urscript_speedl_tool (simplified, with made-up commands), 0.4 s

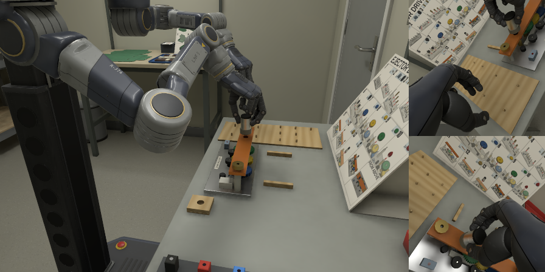R 107 309 775, 1 100 0, 97 0 -24, 21, tips 15 28 124, 24 64 125, 5 66 125, -10 43 56, -22 42 51. L 101 289 993, 0 100 -1, -72 1 69, 37, tips 14 -21 125, 24 -73 126, 6 -73 125, -10 -40 66, -22 -39 59. Base. Camera 426, -1 42 91, 100 2 0

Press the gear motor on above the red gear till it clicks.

right: speedl(in_tool([-0.001, 0.001, 0.022, 0.00, 0.00, 0.00]), a=5)
right: rq_move(238)
right: set_thumb([0.000, 0.000, 0.000])
right: set_index([0.000, 0.000, 0.000])
right: set_middle([0.000, 0.000, 0.000])
right: set_ring([0.000, 0.000, 0.000])
right: set_little([0.000, 0.000, 0.000])
left: speedl(in_tool([0.000, 0.000, 0.000, 0.00, 0.00, 0.00]), a=5)
left: rq_move(158)
left: set_thumb([0.000, 0.000, 0.000])
left: set_index([0.000, 0.000, 0.000])
left: set_middle([0.000, 0.000, 0.000])
left: set_ring([0.000, 0.000, 0.000])
left: set_little([0.000, 0.000, 0.000])
set_base([0.000, 0.000, 0.000])
